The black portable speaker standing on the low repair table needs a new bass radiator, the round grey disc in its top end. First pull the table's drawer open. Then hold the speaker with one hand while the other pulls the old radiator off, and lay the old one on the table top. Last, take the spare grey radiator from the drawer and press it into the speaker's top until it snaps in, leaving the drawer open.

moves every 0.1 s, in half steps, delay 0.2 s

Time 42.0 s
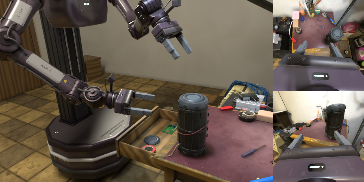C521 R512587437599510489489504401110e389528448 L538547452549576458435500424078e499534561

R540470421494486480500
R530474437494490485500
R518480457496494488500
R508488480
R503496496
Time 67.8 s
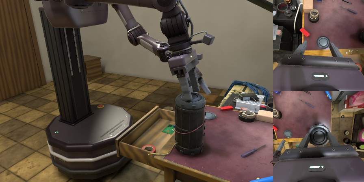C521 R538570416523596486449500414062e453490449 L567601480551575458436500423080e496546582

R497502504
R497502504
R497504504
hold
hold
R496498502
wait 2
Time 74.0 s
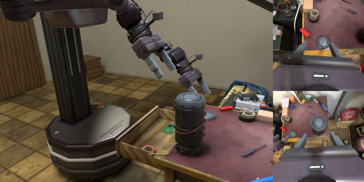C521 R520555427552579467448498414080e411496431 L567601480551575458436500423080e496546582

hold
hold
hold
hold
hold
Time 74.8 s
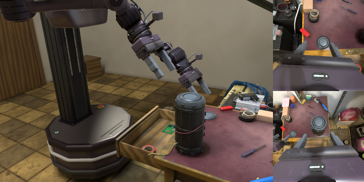C521 R520555427552579467449498414080e411496431 L567601480551575458436500423080e496546582

done
